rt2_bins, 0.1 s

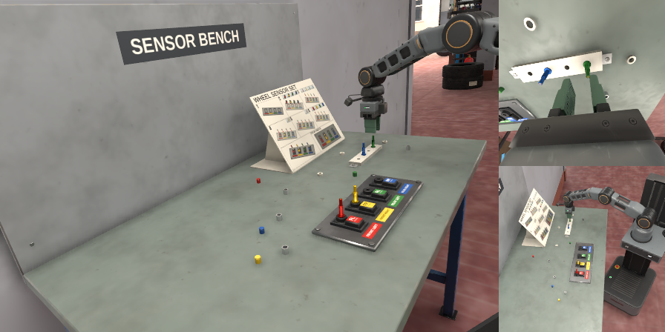R 99 -621 90, 0 1 -100, -90 -44 -1, 27. Base. Camera 962 292 435, -34 -87 -34, -90 41 -13

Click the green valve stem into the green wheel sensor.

0 127 127 126 128 128 128 181 128 128 128
